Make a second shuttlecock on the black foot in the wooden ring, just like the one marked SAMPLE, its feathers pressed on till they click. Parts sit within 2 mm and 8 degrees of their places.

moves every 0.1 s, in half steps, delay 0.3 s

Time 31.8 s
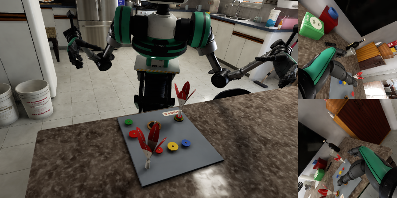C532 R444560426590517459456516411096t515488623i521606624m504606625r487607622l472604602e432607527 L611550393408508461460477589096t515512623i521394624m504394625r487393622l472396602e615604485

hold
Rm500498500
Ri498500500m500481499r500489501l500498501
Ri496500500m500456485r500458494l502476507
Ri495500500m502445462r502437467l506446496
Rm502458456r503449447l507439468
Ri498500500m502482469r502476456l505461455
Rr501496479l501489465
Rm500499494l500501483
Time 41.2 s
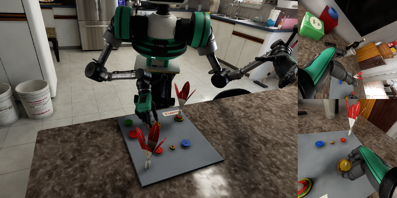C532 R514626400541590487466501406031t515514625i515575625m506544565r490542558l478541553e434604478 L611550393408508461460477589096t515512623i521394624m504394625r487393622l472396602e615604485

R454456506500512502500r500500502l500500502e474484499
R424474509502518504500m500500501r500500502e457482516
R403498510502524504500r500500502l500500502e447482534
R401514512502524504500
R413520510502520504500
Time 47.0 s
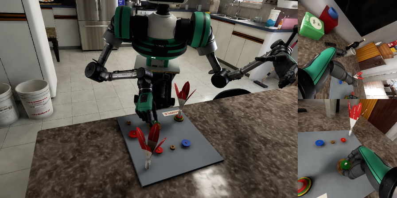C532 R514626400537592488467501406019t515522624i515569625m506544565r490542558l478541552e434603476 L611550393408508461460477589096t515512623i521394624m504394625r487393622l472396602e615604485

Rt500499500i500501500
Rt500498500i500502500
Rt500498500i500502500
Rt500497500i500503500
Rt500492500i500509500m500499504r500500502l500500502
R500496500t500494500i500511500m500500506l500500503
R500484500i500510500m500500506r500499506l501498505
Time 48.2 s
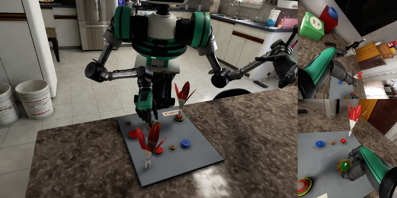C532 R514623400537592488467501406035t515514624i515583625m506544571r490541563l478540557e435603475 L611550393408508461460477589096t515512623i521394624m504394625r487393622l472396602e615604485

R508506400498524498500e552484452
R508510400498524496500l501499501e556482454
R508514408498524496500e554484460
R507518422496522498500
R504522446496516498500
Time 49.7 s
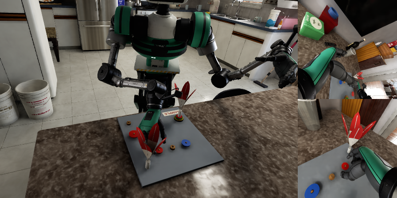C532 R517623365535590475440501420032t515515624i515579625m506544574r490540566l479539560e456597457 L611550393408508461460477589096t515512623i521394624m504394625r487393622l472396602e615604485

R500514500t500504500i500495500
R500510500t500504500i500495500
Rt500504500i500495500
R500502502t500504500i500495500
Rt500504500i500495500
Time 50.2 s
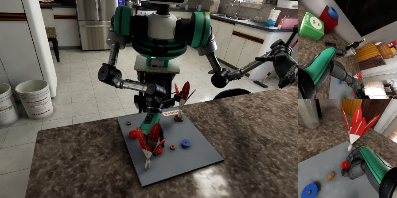C532 R517627364535590475440501420022t515521624i515572625m506544574r490540566l479539560e456598458 L611550393408508461460477589096t515512623i521394624m504394625r487393622l472396602e615604485

Rt500504500i500494500
Rt500502499i500497499
Rt500506499i501493498m500500498r500500498l500500498
R500496500t500507498m500500497r500500497
R500490500t501508498i501492498m500500497l501500497
R500484500m500500497r500500497
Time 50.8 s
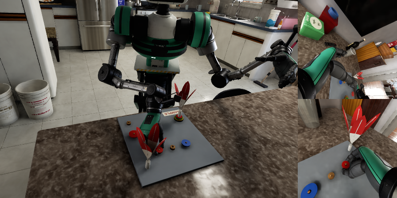C532 R517628365535590475440501420016t515524624i515566626m506544574r490540566l479539560e456598458 L611550393408508461460477589096t515512623i521394624m504394625r487393622l472396602e615604485

R500478502m500500497r500500497l501500497
R498468510500496502500m500500497
R497462524500492502500t500507499m500500497r500500497l500500498
R494470554500490500500e461508518
R492486582500488500500m500500497r499501498l500501498e448518536
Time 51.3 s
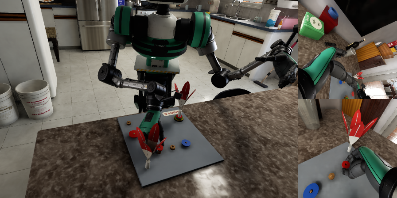C532 R517624365535590475440501420015t515525624i515566625m507544569r490540561l479539555e456598458 L611550393408508461460477589096t515512623i521394624m504394625r487393622l472396602e615604485

R490494600500486500500
R492496604500484500500
R492498598502486500500r500501499l500501499
R492500586502488500500
R495506562502490500500e467504531
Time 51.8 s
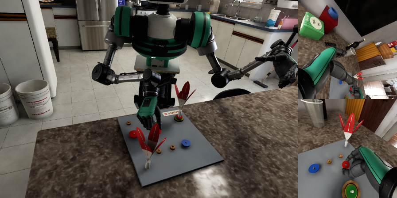C532 R515619383537590478448500414015t515525624i515566625m507544565r490541559l479540553e447601464 L611550393408508461460477589096t515512623i521394624m504394625r487393622l472396602e615604485

R496514540
R499512518500496500500
hold
R500500500
R500500500502500500500
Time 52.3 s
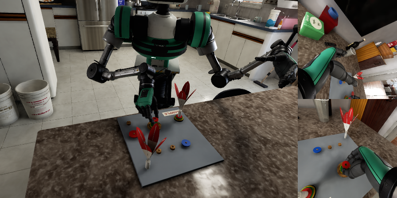C532 R514620400539590481456501410015t515525624i515566625m507544565r490542558l479541552e437604474 L611550393408508461460477589096t515512623i521394624m504394625r487393622l472396602e615604485

hold
R500498500
hold
R500502500
R500504500
R500506500
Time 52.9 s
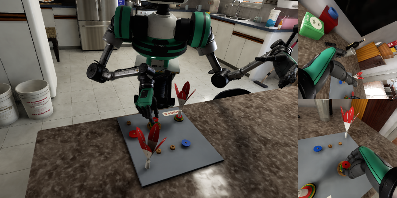C532 R514620400539590482456501410015t515525624i515566625m507544565r490542558l479541552e437604475 L611550393408508461460477589096t515512623i521394624m504394625r487393622l472396602e615604485

R500506500
R500508500
R500508500
R500508500
R500508500
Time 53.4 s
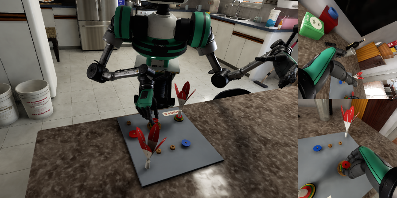C532 R514622400539590482456501410015t515525624i515566625m507544565r490542558l479541552e437604475 L611550393408508461460477589096t515512623i521394624m504394625r487393622l472396602e615604485

R500508500
R500508500
hold
hold
hold
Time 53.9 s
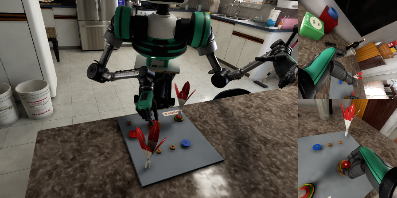C532 R514624400539590482456501410015t515525624i515566625m507544565r490542558l479541552e437604476 L611550393408508461460477589096t515512623i521394624m504394625r487393622l472396602e615604485

R500502502t500504499i500496499
R500504500t500499500i500499500
R500504500i500501500
Rt500499500i500502500
Rt500498500i500503500
Rt500497500i500503500
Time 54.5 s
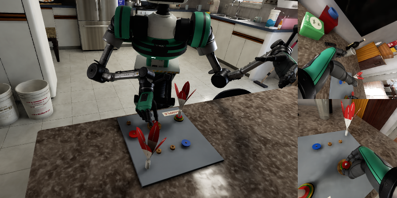C532 R514625400539590482456501410017t515524624i515566625m507544565r490542558l479541552e437605477 L611550393408508461460477589096t515512623i521394624m504394625r487393622l472396602e615604485

Rt500492500i500508500m500499504r500500502l500499502
R500496500t500495500m500500506l500499504
R500482500m500500506r500499506l500499503
R498466498498502500500m500500505
R491458480496506496500m500500504r500499505l500500502
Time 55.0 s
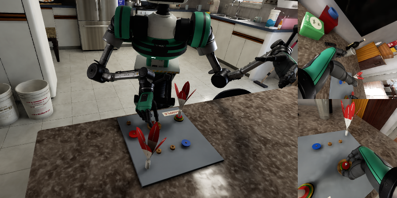C532 R514625400539590482456501410025t515519624i515573625m507544567r490542559l478540553e437605477 L611550393408508461460477589096t515512623i521394624m504394625r487393622l472396602e615604485

R482460455494512492500r500500502e501490480
R471478429491518488500r500500502e501490482
R464496410489522483500l500500502e502496490
R460506404487524481500e508500492
R460506402485526481500e515500489
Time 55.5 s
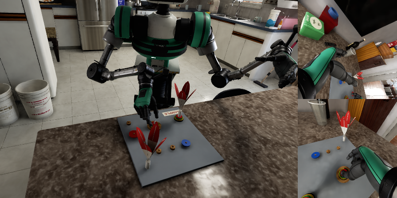C532 R512617394541588477451500413028t515517624i515576625m507544574r490540565l478540557e437603474 L611550394408508461460477589096t515512623i521394624m504394625r487393622l472396602e615604485

R460508402485526481500l501500501e521498485
R464508404487524483500e527498481
R476516411489522485500l501499501e535498475
R491524422491518488500e541496474
R506524442492512494500e537496478
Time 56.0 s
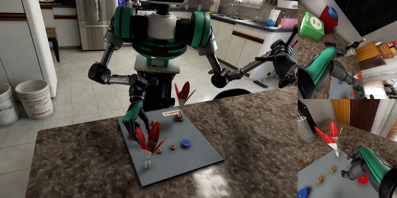C532 R502618368547577458433500425028t515517624i515576625m507544574r490540566l478540559e440602470 L611550393408508461460477589096t515512623i521394624m504394625r487393622l472396602e615604485

R514520465
R511512484
hold
R500500500
hold
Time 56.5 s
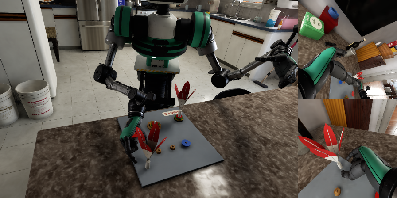C532 R501623352547571448426501433028t515517624i515576625m507544574r490540566l479539560e449601464 L611550393408508461460477589096t515512623i521394624m504394625r487393622l472396602e615604485

R502502500t500503500i500497500
R508506494t500505500i500495500
R514510491500498498500i500495500
R517508487t500504500i500495500
R517506487500500500500t500504500i500495500
R513504487t500504500i500495500
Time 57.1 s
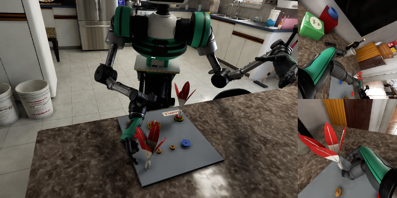C532 R502624351547571448426500433025t515519624i515574625m507544574r490540566l479539560e450601463 L611550393408508461460477589096t515512623i521394624m504394625r487393622l472396602e615604485

R508502490t500504500i500495500
R504500496t500504500i500495500
R502498498t500504500i500494500
Rt500505500i500494500
Rt500505500i501494500
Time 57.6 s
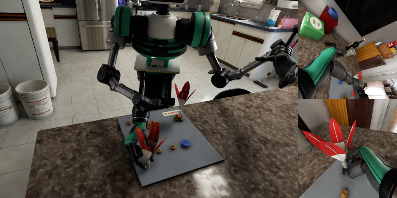C532 R506625348548571448426501433015t515525624i515566626m507544574r490540566l479539560e454600461 L611550393408508461460477589096t515512623i521394624m504394625r487393622l472396602e615604485

R502500500t500504500i501494500
Rt500505500i501494500
Rt500503499i500496498
Rt500507498i501492497m500500498r500500498l500501498
R500496500t501510496i502489495m500500497r500500497l500500497
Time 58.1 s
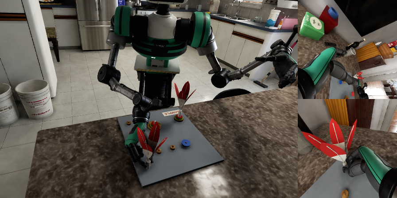C532 R506625348548571448426501433005t515531625i516559626m507544574r490540566l479539560e455600461 L611550393408508461460477589096t515512623i521394624m504394625r487393622l472396602e615604485

R500490502t501509497m500500497l501500497
R500482502t502510497i502488496m500500497r500500497l501500497
R500478502i502489497m500500497r500500497
R500466508500498500500m500500497r500500497l500500498
R501460518500494500500m500500497r500500497l500500498
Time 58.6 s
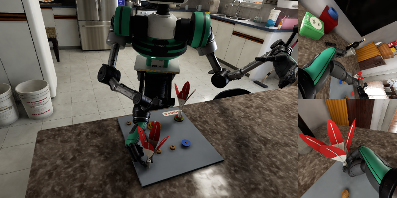C532 R506625348548571448426501433003t515532624i516557625m507544571r490540564l479539557e455600461 L611550393408508461460477589096t515512623i521394624m504394625r487393622l472396602e615604485

R504468546500492500500e469508517
R509480572500490500500m500500497r500501497l500501498e460518534
R512490591500490500500e460524546
R514492597500490500500m500500497l500501498e462524552
R514494601500488500500r499501498e464522554
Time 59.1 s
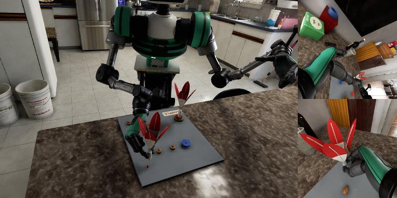C532 R507617352549571450428501430004t515532624i517557626m507544567r490540560l479539554e451600462 L611550393408508461460477589096t515512623i521394624m504394625r487393622l472396602e615604485

R514496601500488500500e464518552
R514496601502488500500m500501499l500501499e466514551
R514496599502490500500r500502499e468510551
R512496591500490500500e472508547
R511500579500492500500e476506541
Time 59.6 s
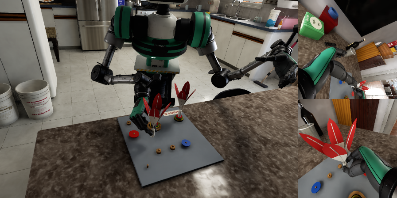C532 R510615377554571454435500424004t515532624i517557626m507544564r490541557l478541551e441606475 L611550393408508461460477589096t515512623i521394624m504394625r487393622l472396602e615604485

R508508556500494500500
R507512534502496500500 L500498500
R503510516502496500500
hold
hold
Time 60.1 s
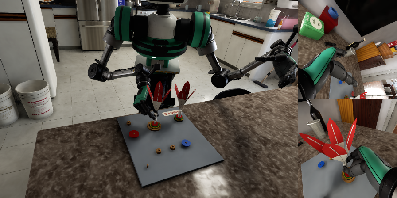C532 R513614399557571458441500419004t515532624i517557626m507545563r490543556l478542551e435608486 L611550394408508461460477589096t515512623i521394624m504394625r487393622l472396602e615604485

R500500500
hold
R500504500502500498500
R498506500504500498500
R498506500t503510497
R500506500
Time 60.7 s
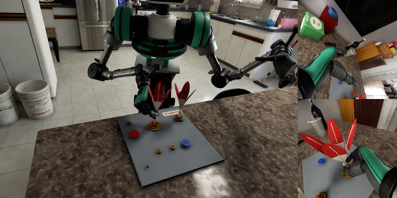C532 R514616401558571460442501418004t515532624i517557626m507545563r490543556l478542551e434608488 L611550393408508461460477589096t515512623i521394624m504394625r487393622l472396602e615604485

R500508500
R500508500
R500508500
R500508500
R500508500
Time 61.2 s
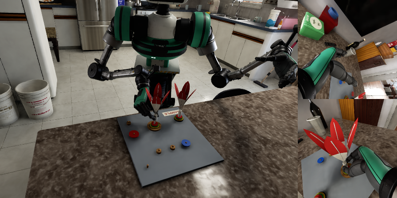C532 R513618401558572461442503418004t516532624i517557626m507545563r490543556l478542551e434608488 L611550393408508461460477589096t515512623i521394624m504394625r487393622l472396602e615604485

R500508500
R500508500
R500508500
hold
hold
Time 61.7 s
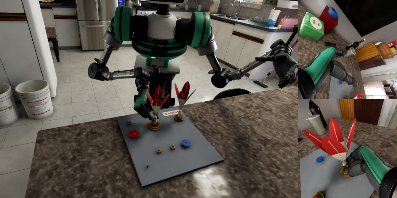C532 R513620401558572461442503418004t517532624i517557626m507545563r490543556l478542551e434608489 L611550393408508461460477589096t515512623i521394624m504394625r487393622l472396602e615604485

hold
R500502500t502519494i503481492m500500501r500499501l500500501
R500504500t503530488i505470484
R502506500t504535484i506465480r500500501
R502508498i504465479m500500499r500501500
R502512498i506466480
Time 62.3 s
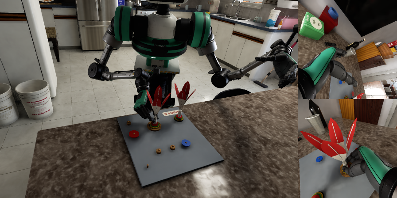C532 R513621401558572461442503418004t516532624i518557626m507545563r490543556l478542551e434609490 L611550393408508461460477589096t515512623i521394624m504394625r487393622l472396602e615604485

R502516500r500500499l501500499
R504520498
R504524498
R504528498
R504530496
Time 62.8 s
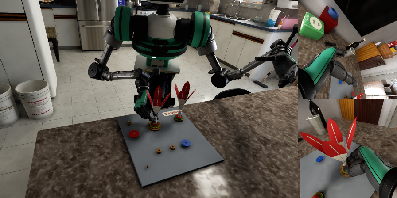C532 R514621401559571461442502418002t516533624i517556625m507545563r490543557l478542551e434609490 L611549394408508461460477589096t515512623i521394624m504394625r487393622l472396602e615604485

R504530496
hold
hold
R504520498
R502514498e500498496
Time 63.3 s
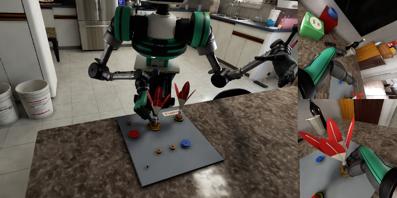C532 R514622400559570460443502418002t517533624i517556625m507545563r490543556l478542551e434609490 L611549394408508461460477589096t515512623i521394624m504394625r487393622l472396602e615604485

R502508500e500498494
R502502500e500498496
R502498500
R500494500
R500492500
R500492500
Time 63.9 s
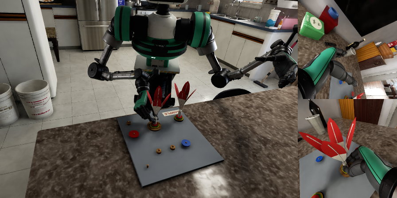C532 R514621401558571461442502418003t516533624i517556625m507545563r490543556l478542551e434608490 L611550394408508461460477589096t515512623i521394624m504394625r487393622l472396602e615604485

R500494500
hold
hold
hold
R500502500t502519493i503482492
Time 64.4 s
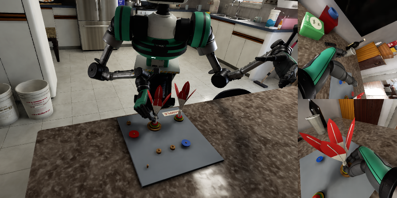C532 R514620401558572461442503418003t515533624i516556625m507545563r490543556l478542551e434608489 L611550393408508461460477589096t515512623i521394624m504394625r487393622l472396602e615604485

R500504500t501500500i500499500
R500506502t500499500i500501500
Rt500498500i500501500
R500502500t500499500i500501500
Rt500498500i500502500
R500500500t500493500i499510499m500498503r500500503l500499503
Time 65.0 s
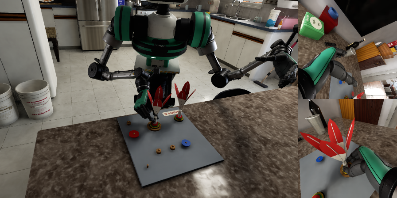C532 R514620401558572461442503418006t515531624i516558626m507545563r490543556l478542551e434608489 L611550393408508461460477589096t515512623i521394624m504394625r487393622l472396602e615604485

Rt500488500i499515499m500499504r500499504
Ri499514500m500499508r500498507l501498506
R498500502t500494500l500499503
R486494509m499500506r499500503
R467488519500500502500m499500504r500500502l500500502
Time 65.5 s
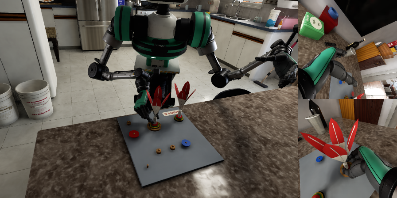C532 R514621401558572461442503418016t515524624i515567625m507544565r490542558l478541553e434608489 L611550393408508461460477589096t515512623i521394624m504394625r487393622l472396602e615604485

R443480526502500506500r500500502
R425474529502500508500e431462523
R417468524502498508500r500500502l500500502
R419468517502498506500r500499501
R435472511502500506500
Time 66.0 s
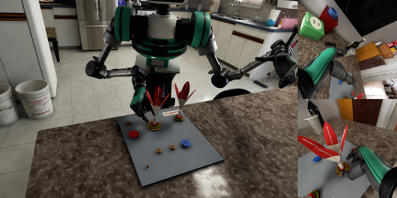C532 R507619404557573462442502418026t515518624i515575626m506543574r490541564l478539557e428606493 L611550393408508461460477589096t515512623i521394624m504394625r487393622l472396602e615604485

R456482508502500504500
R478492505
hold
R500498500
hold
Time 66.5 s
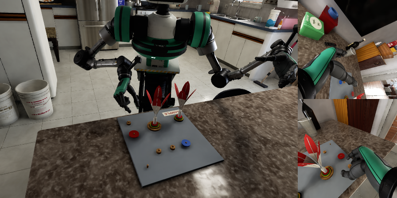C532 R489612408553576463443500418026t515518624i515575626m506543574r490540566l478539559e412594499 L611550394408508461460477589096t515512623i521394624m504394625r487393622l472396602e615604485

hold
hold
hold
hold
hold
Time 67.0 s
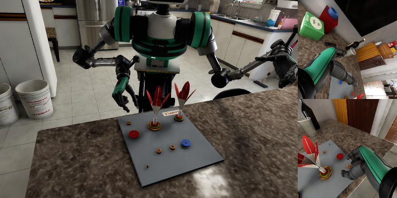C532 R488611409553576463443500418026t515518624i515575626m506543574r490540566l478539559e411594499 L611550393408508461460477589096t515512623i521394624m504394625r487393622l472396602e615604485

hold
hold
hold
hold
hold
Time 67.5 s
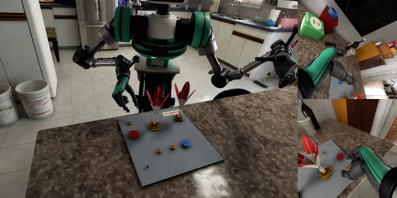C532 R488611409553576463443500418026t515518624i515575626m506543574r490540566l478539559e411594499 L611550393408508461460477589096t515512623i521394624m504394625r487393622l472396602e615604485

done
